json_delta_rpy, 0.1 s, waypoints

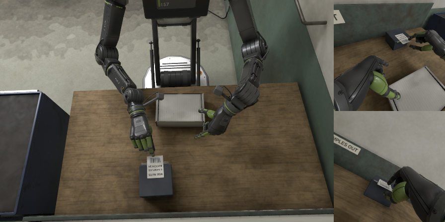R 689 -111 937, 72 26 -64, 65 4 76, 10, tips 15 29 125, 15 65 125, 6 43 74, -10 40 66, -21 39 59. L 589 70 936, -28 -57 -77, -96 20 20, 62, tips 15 6 124, 15 -100 126, 7 -43 75, -10 -40 66, -22 -39 60. Base. Camera 888 -31 1774, -39 -3 -92, 2 100 -4

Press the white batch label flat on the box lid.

{"right": {"position": {"x": 17.6, "y": 6.3, "z": -5.6}, "grip": 0.06, "thumb": {"thumb_x": 0.0, "thumb_y": 5.9, "thumb_z": 0.0}, "index": {"index_x": -0.1, "index_y": -4.9, "index_z": 0.0}, "middle": {"middle_x": -0.1, "middle_y": 0.1, "middle_z": -0.5}, "ring": {"ring_x": 0.1, "ring_y": 0.0, "ring_z": -0.3}, "little": {"little_x": 0.1, "little_y": 0.2, "little_z": -0.2}}, "left": {"position": {"x": -0.5, "y": -0.1, "z": 0.3}, "rotation": {"roll": 0.1, "pitch": -0.1, "yaw": -0.1}, "thumb": {"thumb_x": 0.1, "thumb_y": -1.1, "thumb_z": 0.0}, "index": {"index_x": 0.1, "index_y": 0.1, "index_z": 0.0}, "middle": {"middle_x": -0.1, "middle_y": -0.2, "middle_z": -0.6}, "ring": {"ring_x": -0.1, "ring_y": 0.6, "ring_z": -0.7}, "little": {"little_x": 0.2, "little_y": 0.1, "little_z": -0.1}}, "base": {"forward": 0.0, "left": -0.3, "turn_left": 0.0}}
